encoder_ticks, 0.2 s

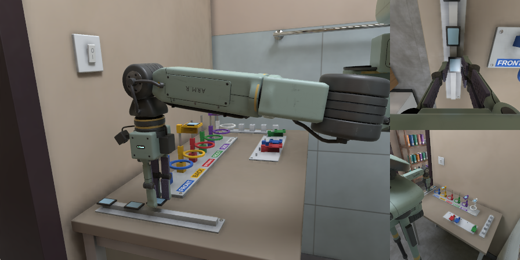R joints -85 99 83 90 81 97 -9, 650 349 51, 0 0 -100, 6 -100 0, 28. Torso joints 610. Base. Camera 313 834 324, 42 -88 -22, -90 -42 -5
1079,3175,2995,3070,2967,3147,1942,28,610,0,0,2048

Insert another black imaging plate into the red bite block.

1049,3188,2973,3156,2942,3153,1881,25,610,0,0,2048
